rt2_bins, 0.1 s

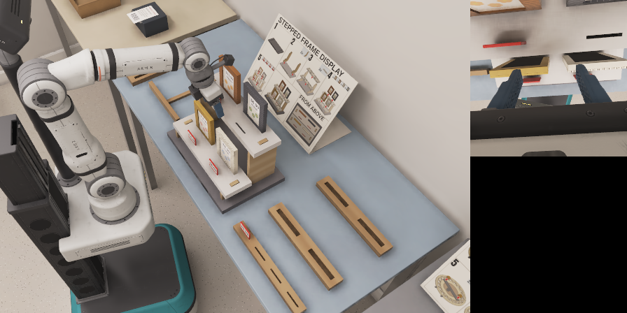R 424 54 259, 21 7 -98, 28 -96 -1, 69. Base. Camera 234 -872 1252, 16 58 -80, 96 -27 0

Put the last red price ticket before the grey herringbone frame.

0 125 110 123 128 128 128 95 128 128 128
